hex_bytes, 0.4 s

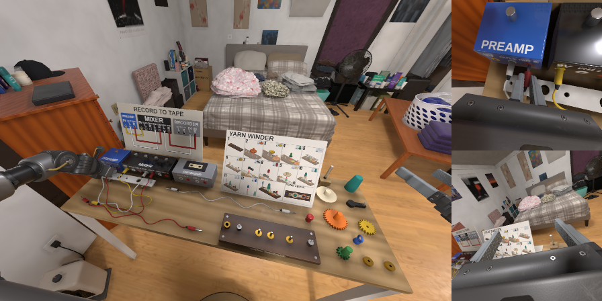R 472 290 243, -11 7 99, 98 18 10, 110. L -589 613 537, -12 82 56, 94 27 -20, 13. Base. Camera 1438, 0 66 75, 100 0 0

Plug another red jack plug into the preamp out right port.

80080080080080080000086A803845800800800FFF800800800
